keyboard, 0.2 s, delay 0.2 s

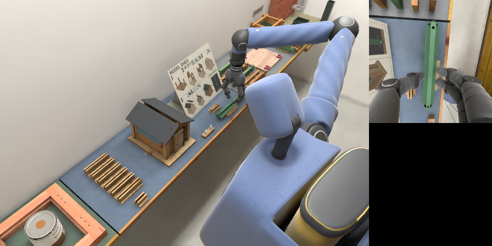R 283 988 1199, 4 100 -3, 77 -5 -64, 25, tips 0 -24 177, 15 23 178, -15 23 178. Base. Camera 1066, 1 70 71, 100 -2 0

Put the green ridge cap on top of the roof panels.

> f10 w1 x8 thumb 0 5 0 index 0 -4 0 middle 0 -4 0
